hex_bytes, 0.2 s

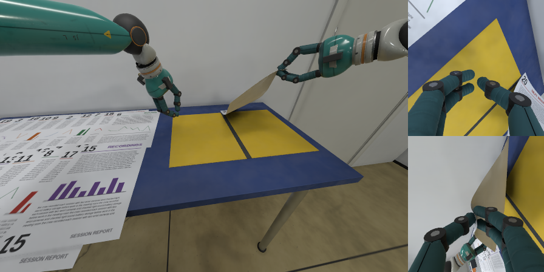R 246 74 460, -63 36 69, 25 93 -26, 0, tips 0 -8 146, 12 4 147, -12 5 148. L -103 202 451, 24 90 36, 48 -43 77, 3, tips 0 10 145, 12 -10 147, -12 -10 147. Base. Head 0 35. Camera 1045, 0 57 82, 100 0 0

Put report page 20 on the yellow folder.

80A9F371673E807808FFF800800800800800800800800800800800800800800800F97800800800800800800800800800800800800800800
